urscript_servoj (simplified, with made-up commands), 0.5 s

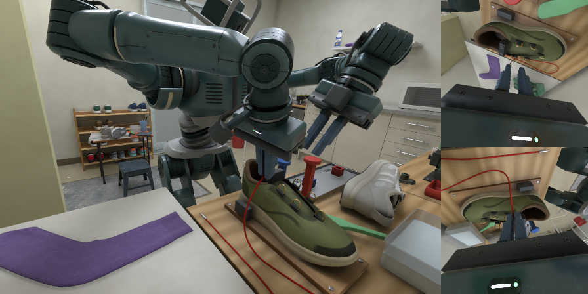R joints 109 42 -110 87 -51 79 120, 474 -164 966, -21 36 -91, -97 -17 16, 5. L joints 99 5 -90 57 -58 86 146, 504 -70 1008, -23 -39 -89, 97 0 -25, 16. Torso joints 336. Base. Camera 722 -453 1129, -77 55 -31, 57 82 5
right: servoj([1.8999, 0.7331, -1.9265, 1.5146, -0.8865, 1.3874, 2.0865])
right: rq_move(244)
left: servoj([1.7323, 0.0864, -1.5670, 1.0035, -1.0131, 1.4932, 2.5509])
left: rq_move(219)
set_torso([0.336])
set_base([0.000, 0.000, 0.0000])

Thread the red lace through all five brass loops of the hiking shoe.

right: servoj([1.8586, 0.6978, -1.9089, 1.3861, -0.7892, 1.3683, 2.1831])
right: rq_move(255)
left: servoj([1.7249, 0.0570, -1.5706, 0.9684, -1.0174, 1.4889, 2.5420])
